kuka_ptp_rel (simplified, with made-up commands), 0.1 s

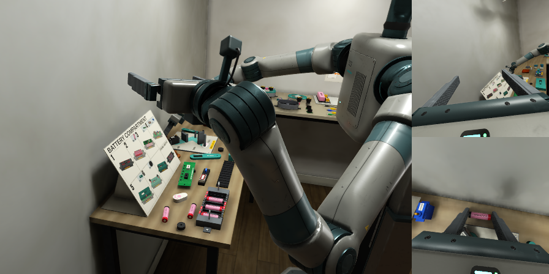R joints 71 40 -101 51 -102 33 27, 832 -480 880, 51 -5 -86, -9 -100 0, 67. L joints 40 36 19 103 -83 84 -35, 641 347 1398, 56 -83 -7, -83 -55 -13, 128. Torso joints 864. Camera 519 934 1556, 6 -90 -42, -100 -8 4

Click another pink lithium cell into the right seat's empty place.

R: PTP_REL {A1 2.36, A2 3.26, A3 -1.21, A4 6.90, A5 -3.90, A6 1.67, A7 5.45}
R: GRIP(57.6)
L: PTP_REL {A1 -0.04, A2 0.01, A3 0.04, A4 0.08, A5 0.02, A6 -0.01, A7 0.03}
